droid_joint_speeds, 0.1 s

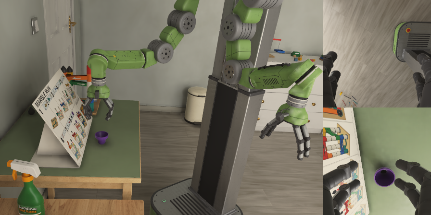R joints -1 10 16 67 142 115 -6, 524 -192 114, -1 -1 -100, -85 52 0, 61, tips 18 -39 146, 18 39 146, -18 39 146, -18 -39 146. L joints 81 -33 38 108 60 -148 69, 122 446 212, 0 0 -100, 0 -100 0, 126, tips 18 74 147, 18 -74 147, -18 -74 147, -18 74 147. Torso joints 847. Base. Camera 979 875 688, -55 -73 -41, -82 56 9

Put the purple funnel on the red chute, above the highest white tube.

[-0.29, 0.27, -0.25, -0.32, 0.21, -0.43, 0.50, 0.51, 0.000, 0.000, 0.000, 0.000, 0.000, 0.000, 0.000, 0.000, 0.000, 0.000, 0.000, 0.000, 0.00, 0.00, 0.00, 0.00, 0.00, 0.00, 0.00, 0.00, 0.000, 0.000, 0.000, 0.000, 0.000, 0.000, 0.000, 0.000, 0.000, 0.000, 0.000, 0.000, 0.000, 0.000, 0.000, 0.00]
